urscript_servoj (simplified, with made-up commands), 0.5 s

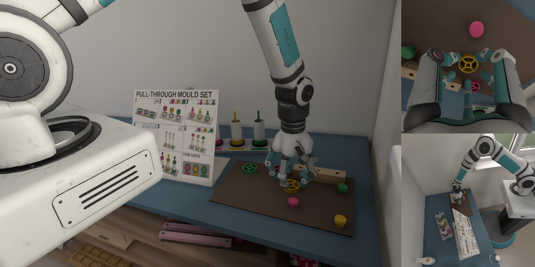R joints 12 54 100 0 26 -88, 567 -104 45, 0 0 -100, 24 97 0, 57, tips 0 -36 147, 34 -11 146, 22 30 146, -21 29 146, -34 -11 146. Torso joints 684. Base. Camera -2 -375 495, 61 67 -42, 68 -72 -13
servoj([0.2054, 0.9446, 1.7534, 0.0083, 0.4462, -1.5429])
rq_move(163)
set_thumb([0.000, -0.036, 0.147])
set_index([0.034, -0.011, 0.146])
set_middle([0.022, 0.030, 0.146])
set_ring([-0.021, 0.029, 0.146])
set_little([-0.034, -0.011, 0.146])
set_torso([0.684])
set_base([0.000, 0.000, 0.0000])

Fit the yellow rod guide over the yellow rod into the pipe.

servoj([0.2050, 1.0033, 1.7242, 0.0090, 0.4143, -1.5430])
set_index([0.035, -0.012, 0.146])
set_middle([0.021, 0.029, 0.146])
set_ring([-0.022, 0.029, 0.146])
